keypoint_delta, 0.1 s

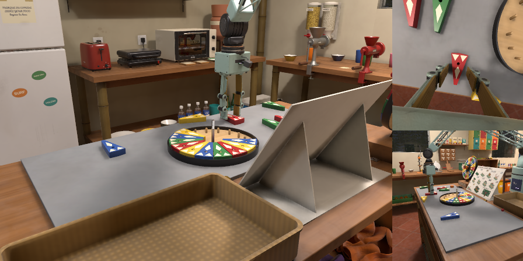R 139 379 1272, 0 100 0, -78 0 -63, 62. Base. Camera 431, 0 34 94, 100 1 0

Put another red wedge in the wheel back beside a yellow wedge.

R500500500474500479526501522 B500500500
